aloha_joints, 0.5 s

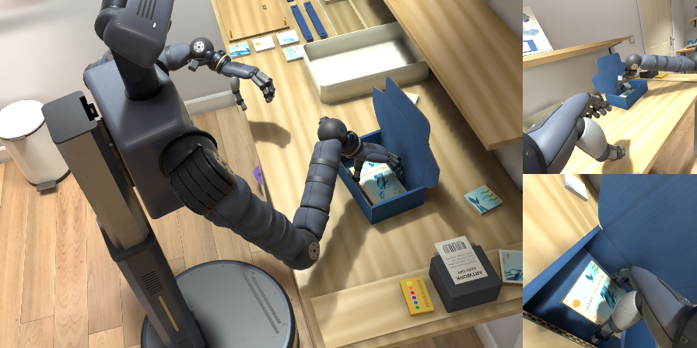R joints 25 12 -41 99 -9 -93 39, 542 -125 811, -3 -24 -97, 99 -12 0, 96, tips 15 -13 123, 21 110 122, 4 110 123, -13 103 121, -28 102 104. L joints -27 52 14 127 103 -49 -32, 362 216 926, 4 -57 -82, -71 56 -42, 70, tips 15 -4 124, 21 -89 125, 4 -89 125, -13 -90 122, -27 -91 109. Torso joints 701. Base. Camera -60 -965 2030, 21 63 -75, 88 -45 -13
[-0.478, 0.900, 0.251, 2.213, 1.797, -0.851, -0.559, 0.73, 0.015, -0.004, 0.124, 0.021, -0.089, 0.125, 0.004, -0.089, 0.125, -0.013, -0.090, 0.122, -0.027, -0.091, 0.109, 0.444, 0.218, -0.708, 1.734, -0.162, -1.622, 0.684, 1.00, 0.015, -0.013, 0.123, 0.021, 0.110, 0.122, 0.004, 0.110, 0.123, -0.013, 0.103, 0.121, -0.028, 0.102, 0.104, 0.701, 0.000, 0.000, 0.000]

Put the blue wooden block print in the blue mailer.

[-0.478, 0.900, 0.251, 2.214, 1.796, -0.850, -0.558, 0.73, 0.015, -0.005, 0.124, 0.021, -0.089, 0.125, 0.004, -0.089, 0.125, -0.013, -0.089, 0.122, -0.027, -0.091, 0.109, 0.512, 0.218, -0.642, 1.904, -0.112, -1.837, 0.600, 1.00, 0.015, -0.014, 0.122, 0.020, 0.107, 0.124, 0.004, 0.109, 0.124, -0.013, 0.109, 0.120, -0.028, 0.106, 0.102, 0.701, 0.000, 0.000, 0.000]
